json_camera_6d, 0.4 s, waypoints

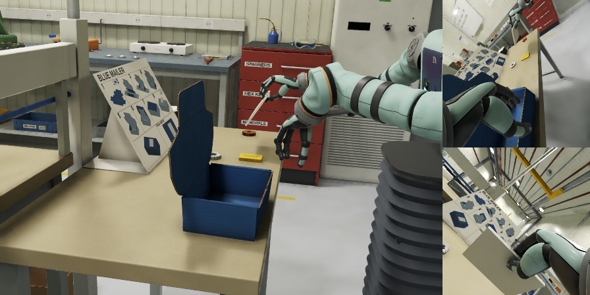R 141 -159 1519, -66 67 34, -72 -69 -5, 1, tips 12 32 102, 16 45 104, 3 46 104. L 156 23 1029, -5 96 29, 50 28 -82, 40, tips 12 -13 105, 18 -66 105, 3 -66 105. Base. Camera 1255, 4 -96 -29
{"right": {"position": [0.141, -0.159, 1.519], "rotation": [-0.205, 0.278, -0.939, -0.720, -0.692, -0.048], "gripper": 0.001, "thumb": [0.012, 0.032, 0.102], "index": [0.016, 0.045, 0.104], "middle": [0.003, 0.046, 0.104]}, "left": {"position": [0.156, 0.023, 1.029], "rotation": [0.866, -0.102, 0.490, 0.498, 0.276, -0.822], "gripper": 0.040, "thumb": [0.012, -0.013, 0.105], "index": [0.018, -0.066, 0.105], "middle": [0.003, -0.066, 0.105]}, "base": [0.000, 0.000, 0.000]}

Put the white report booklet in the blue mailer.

{"right": {"position": [0.141, -0.159, 1.519], "rotation": [-0.205, 0.275, -0.939, -0.720, -0.693, -0.046], "gripper": 0.000, "thumb": [0.014, 0.045, 0.098], "index": [0.017, 0.034, 0.100], "middle": [0.004, 0.042, 0.102]}, "left": {"position": [0.156, 0.022, 1.029], "rotation": [0.866, -0.101, 0.490, 0.498, 0.276, -0.822], "gripper": 0.040, "thumb": [0.012, -0.013, 0.105], "index": [0.018, -0.065, 0.106], "middle": [0.003, -0.066, 0.105]}, "base": [0.003, 0.052, -0.002]}
